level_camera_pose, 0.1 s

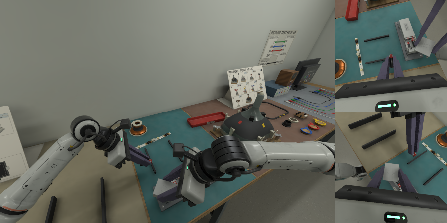R -9 434 217, -52 84 16, 28 0 96, 51. L -87 439 323, 53 82 20, 36 0 -93, 13. Base. Camera 529, 0 54 84, 100 0 0
R498608304448584516528500596051 L478610331553582520536500407013 B500500500

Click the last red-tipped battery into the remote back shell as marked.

R510608303447584510519500598043 L487611326552582523541499409007
